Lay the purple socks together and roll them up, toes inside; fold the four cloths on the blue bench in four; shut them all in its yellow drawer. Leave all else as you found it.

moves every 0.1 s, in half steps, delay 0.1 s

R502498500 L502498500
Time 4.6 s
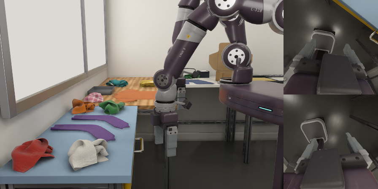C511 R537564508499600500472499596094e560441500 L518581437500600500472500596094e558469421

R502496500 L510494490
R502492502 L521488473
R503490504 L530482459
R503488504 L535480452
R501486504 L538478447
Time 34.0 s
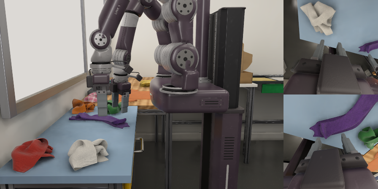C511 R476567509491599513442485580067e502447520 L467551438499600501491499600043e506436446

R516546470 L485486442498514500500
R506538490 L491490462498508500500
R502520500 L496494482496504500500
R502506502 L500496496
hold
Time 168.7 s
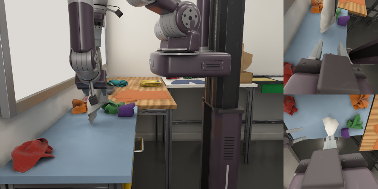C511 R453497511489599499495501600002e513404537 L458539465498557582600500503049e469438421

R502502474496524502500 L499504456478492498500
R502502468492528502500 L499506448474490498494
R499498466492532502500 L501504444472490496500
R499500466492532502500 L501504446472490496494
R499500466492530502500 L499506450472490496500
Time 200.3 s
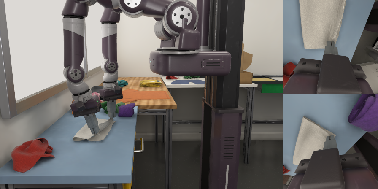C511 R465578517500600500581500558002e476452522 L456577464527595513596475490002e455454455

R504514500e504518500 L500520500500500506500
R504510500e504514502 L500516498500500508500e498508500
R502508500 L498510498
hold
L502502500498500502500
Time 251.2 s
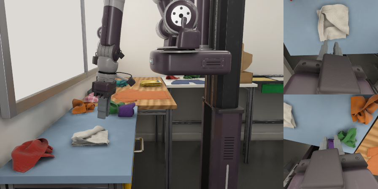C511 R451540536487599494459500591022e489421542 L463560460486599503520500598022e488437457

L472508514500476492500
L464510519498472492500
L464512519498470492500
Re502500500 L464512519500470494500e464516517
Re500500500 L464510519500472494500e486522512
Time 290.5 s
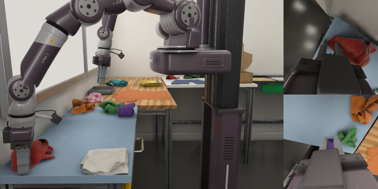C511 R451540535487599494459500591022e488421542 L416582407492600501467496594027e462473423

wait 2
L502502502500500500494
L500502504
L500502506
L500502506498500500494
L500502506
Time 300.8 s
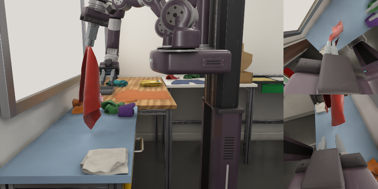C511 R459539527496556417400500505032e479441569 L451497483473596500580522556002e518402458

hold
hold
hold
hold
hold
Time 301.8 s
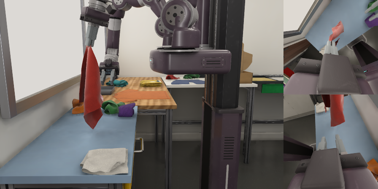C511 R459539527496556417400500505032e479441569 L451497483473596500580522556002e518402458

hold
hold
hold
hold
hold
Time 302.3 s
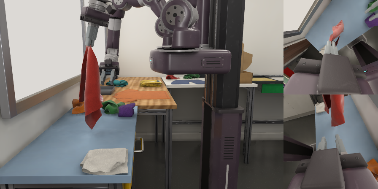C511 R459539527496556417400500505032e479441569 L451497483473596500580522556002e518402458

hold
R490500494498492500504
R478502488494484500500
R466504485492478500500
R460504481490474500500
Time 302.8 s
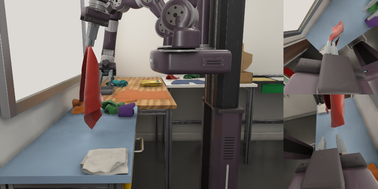C511 R455540525505553415400501494036e474445567 L451496483473596500580522556002e518402458

R460506477490470500500
R462508473490470500500
R465510467490474500500
R467512459492476498500
R469512454492478498500
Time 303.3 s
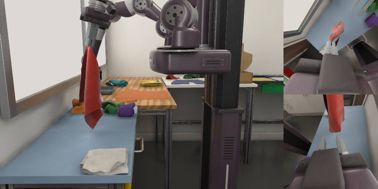C511 R444543517529545416405500467036e463458560 L451496483473596500580522556002e518402458

R471512454492480498500
R477510462494484500500
R486508474496488500500
R494502486
hold
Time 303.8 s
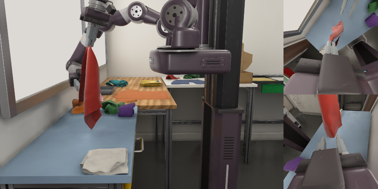C511 R438545509542541419411500454036e458469553 L451497482473596501580522556002e518402458

hold
hold
R502500500
hold
hold
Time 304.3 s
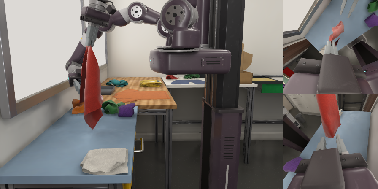C511 R438545509541541418411500455036e458469553 L451497483473596500580522556002e518402458

hold
hold
hold
hold
hold
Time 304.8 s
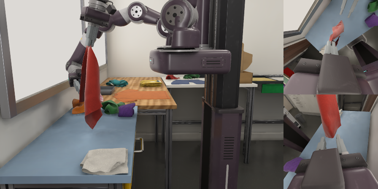C511 R439545509541541418411500455036e458469553 L451497483473596500580522556002e518402458

hold
hold
hold
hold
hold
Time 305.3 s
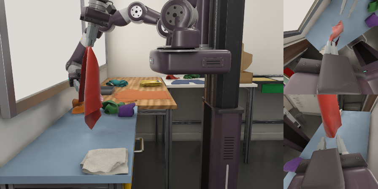C511 R439545509541541418411500455036e458469553 L451497483473596500580522556002e518402458

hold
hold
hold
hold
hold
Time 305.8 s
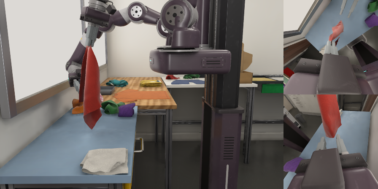C511 R438545509541541418411500455036e458469553 L451497483473596500580522556002e518402458

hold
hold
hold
R502496502 L502498500498508500500
R504496506 L500498500496516500500
R504496508 L498498502494520500500
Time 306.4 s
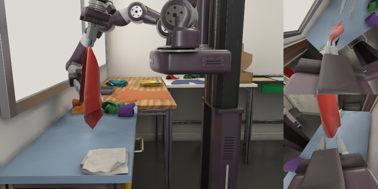C511 R439545509541541418411500455036e458468553 L451496483474596501582522552002e518402458

R504494510502502500500 L498500502492524500500
R504494512 L498500500492528500500
R504494512500502500500 L498498500494528500500
R504494510500502502500 L498498502494528500500
R504494510 L496498502492528500500
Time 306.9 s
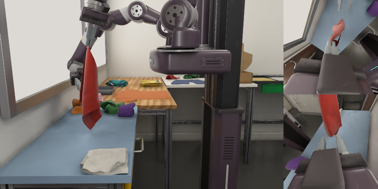C511 R439544512540541418410500456036e459467555 L450497483474597500592524532002e517402459

R506494512502502500500 L496498500492526500500
R506494512 L498498500492526500500
R504494512500502500500 L500498500492528500500
R504494510 L498500502494528500500
R506494510 L498500502494528500500
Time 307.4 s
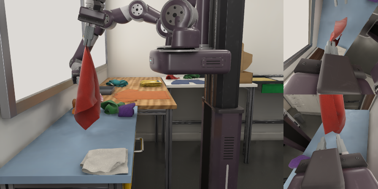C511 R440543515538542418409500458036e460464558 L448497484474597500597526503002e515402459

R506494510502502500500 L498498500492528500500
R506494510 L498498500492528502500
R508494510502502502500 L498498500494526502500
R508494510 L498498500494526500500
R510494508502502500500 L498498500492528500500
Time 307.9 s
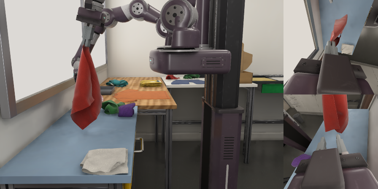C511 R441542518536543417409500460036e461462560 L447497484474597501594525476002e514402460

R510496506 L498498500492528500500
R512496504500502500500 L498498500492526500500
R514496502500502500500 L498498500494526500500
R514496500500502500500 L498498500494528500500
R516498498500502500500 L498498500492528500500
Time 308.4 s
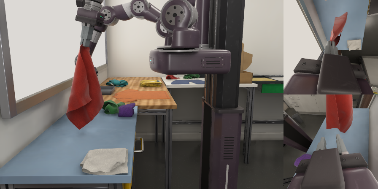C511 R444541520535544417408500461036e462459561 L446497484474597500584523451002e513402460

R516500496 L496500500492528502500
R514498496 L496500500492528502500
R514498494500502500500 L498498500494528500500
R514500494 L498498500494526500500
R512500494 L498498500492526500500
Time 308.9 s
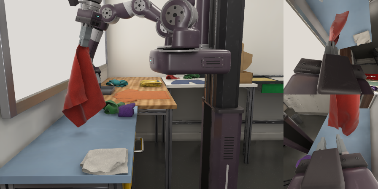C511 R447541519533544416407500463036e464457561 L444497485474597500568519429002e512403461

R512500494 L498498500492528500500
R514500494 L498498500494528500500
R514500494500502500500 L498498500494528500500
R512498494 L498498500492526500500
R510498494 L500498500494520502500
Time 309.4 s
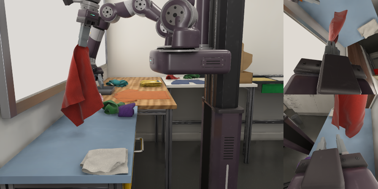C511 R450542517532543416407500464036e464456560 L443497485474597500547513413002e511403461

R508500496 L500498500496514502500
L502498498498508500500
hold
L502500500
hold
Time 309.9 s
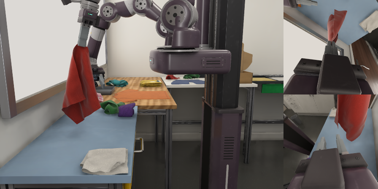C511 R451542517532543416407500464036e464456560 L443497485474597500539510408002e511403461

hold
hold
hold
L502498498
hold
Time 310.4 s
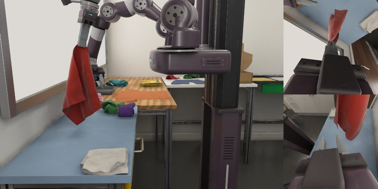C511 R451542517532543416407500464036e464456560 L443497485474597500539510409002e511403461

hold
hold
hold
hold
hold
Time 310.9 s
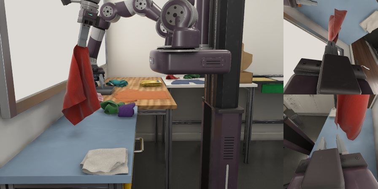C511 R451542517532543416407500464036e464456560 L443497485474597500539510409002e511403461

hold
hold
hold
hold
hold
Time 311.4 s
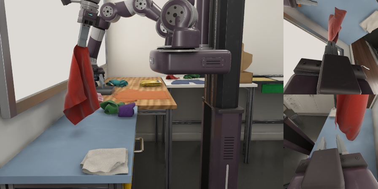C511 R451542517532543416407500464036e464456560 L443497485474597500539510409002e511403461

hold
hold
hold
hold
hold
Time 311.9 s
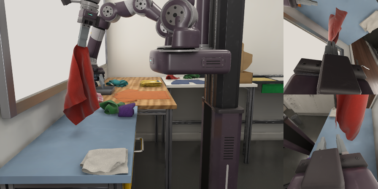C511 R451542517532543416407500464036e464456560 L443497485474597500539510409002e511403461

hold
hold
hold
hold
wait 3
R502500488500502500503
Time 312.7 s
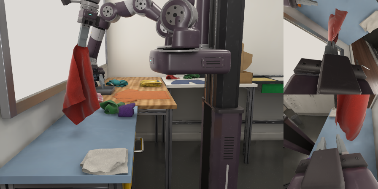C511 R451542517532543416407500464036e464456560 L443497485474597500539510409002e511403461

R502504478
R502508468
R499512460498502500500
R499512458
R499512460498502500500
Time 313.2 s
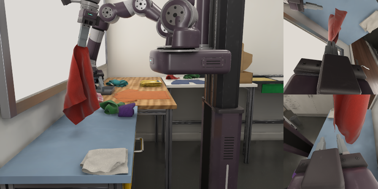C511 R451545508531542415406500465039e463458554 L443497485474597500539510409002e510403461

R499512460498504500500
R499510460498504500500
R500508468
R500506478498502500500
R502502488
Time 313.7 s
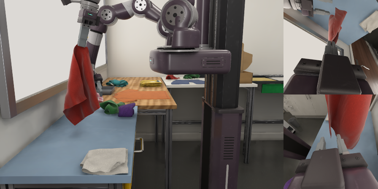C511 R450548499530541414406500467039e462462548 L443497485474597500539510409002e511403461

hold
hold
hold
hold
hold
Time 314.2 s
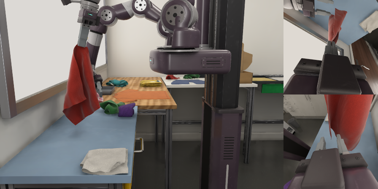C511 R450548498530541414405500467039e462462548 L443497485474597500539510409002e511403461

hold
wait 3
R504502494
R508506486
R510508480
R510510478502500500500
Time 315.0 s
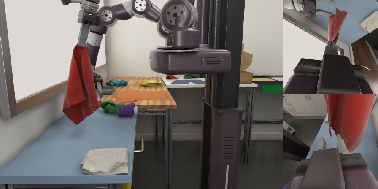C511 R451549496530540414405500467039e462463546 L443497485474597500539510409002e511403461

R512512476
R512512476
R510508482
R508504488
R506502494
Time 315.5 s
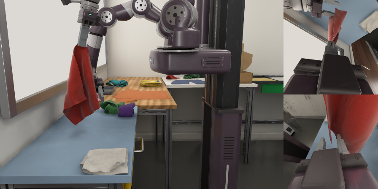C511 R453552490530541414406500467039e462464542 L443497485474597500539510409002e511403461

hold
hold
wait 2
R502498500500500500494
hold
R502498500500500500494
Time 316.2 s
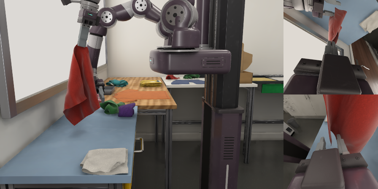C511 R454552490530541414405500467032e462464542 L443497485474597500539510409002e511403461

hold
R502498500500500500494
hold
R502500498500500500494
hold
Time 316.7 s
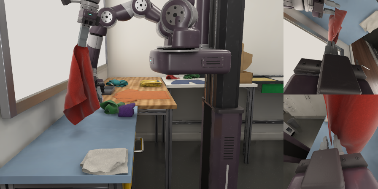C511 R454552490530541414405500467020e462464542 L443497485474597500539510409002e511403461

R500498500500500500495
hold
R502498500500500500497
hold
R502498500500500502497
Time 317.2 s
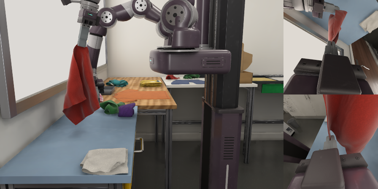C511 R454552490530541414405501467002e462465542 L443497485474597500539510409002e511403461

hold
R502500500500500500500
R502500500500500500504
R502498500
hold
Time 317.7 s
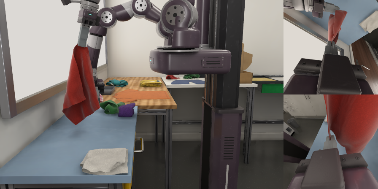C511 R454552490530541414405500467002e462465542 L443497485474597500539510409002e510403461

hold
hold
hold
hold
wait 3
R506486512506504502500 L508500496504494500500
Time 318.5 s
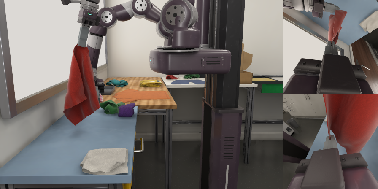C511 R454552490530541414405500467002e462464542 L443497485474597500539510409002e511403461

R508470526512508502500 L512504492506486498500
R511456538518508504500 L518508486508478498500
R513448544520510506500 L522510484510472498500
R513444548522512506500 L524510482510470496500
R513444550524512504500 L524510482510470496500
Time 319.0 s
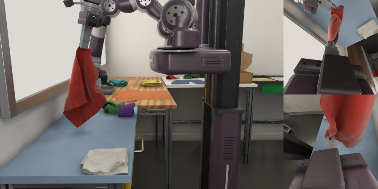C511 R456542499520554418403500476002e470444547 L446499482476597503555516418002e513402459

R513444548524510504500 L522512482510470496500
R515446546524510506500 L520512482510470496500
R515450540524510508500 L522512482510470496500
R515454536524510510500 L526512484510470498500
R517456534524510512500 L530512484510470498500
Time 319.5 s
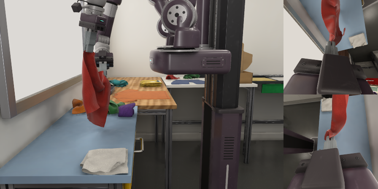C511 R458529510508570429401499487002e482426550 L451502477478597505575520437002e515402457

R516456532524512512500 L530514482510470496500
R516454532524512512500 L530514482510470494500
R516454532524510512500 L532516482508470494500
R516456532524510510500 L532516484508470496500
R514458530522510510500 L530516484508472496500
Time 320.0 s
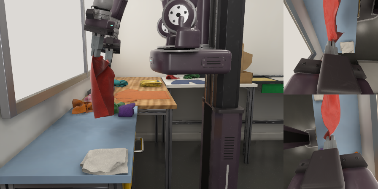C511 R462517520492584446401489497002e502410549 L459507473480598509590522463002e518402455

R512466524518508508500 L524512488508478496500
R508476518514506506500 L518508492504484498500
L508502494502492498500
R500496502 L502500498
hold
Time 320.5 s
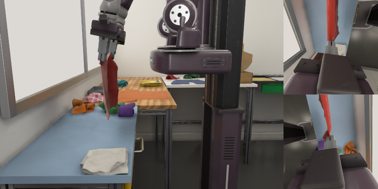C511 R465510525484590459402483502002e516403547 L464510470481598511596521481002e520402454

hold
R502498502
hold
hold
hold
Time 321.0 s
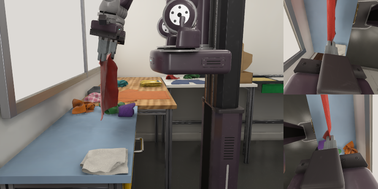C511 R465510525484590459401483502002e516403547 L464510470481598511596520481002e520402454

hold
hold
hold
hold
hold
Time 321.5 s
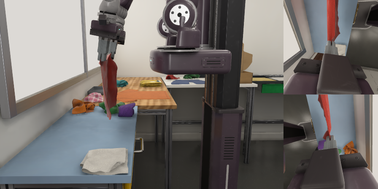C511 R465510525484590459401483502002e516403547 L464510470481598511596520481002e520402454

hold
hold
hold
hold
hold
